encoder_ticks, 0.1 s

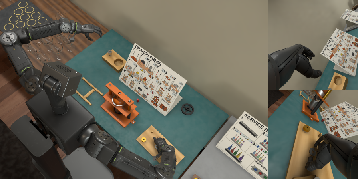R joints 48 70 -94 88 139 -24 -92, 425 -331 8, 3 5 -100, 50 87 6, 22, tips 14 15 90, 14 64 91, 5 37 62, -8 34 56, -18 33 50. L joints 118 83 -116 109 112 -29 -22, 559 313 377, 35 -25 -90, -74 52 -43, 48, tips 12 -9 105, 17 -70 106, 3 -70 106, -11 -70 102, -23 -72 92. Torso joints 799. Base. Camera -141 -567 1622, 41 32 -85, 68 -73 5
2595,2847,976,3046,3628,1771,1005,22,14,15,90,14,64,91,5,37,62,-8,34,56,-18,33,50,3392,2994,723,3284,3328,1721,1796,48,12,-9,105,17,-70,106,3,-70,106,-11,-70,102,-23,-72,92,799,0,0,2048

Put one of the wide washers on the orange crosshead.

2590,2843,980,3039,3632,1769,999,22,13,15,91,14,63,91,5,37,63,-8,34,56,-18,33,50,3391,2992,723,3281,3328,1721,1796,48,13,-9,105,17,-70,106,3,-71,106,-11,-70,102,-23,-72,92,799,0,0,2048
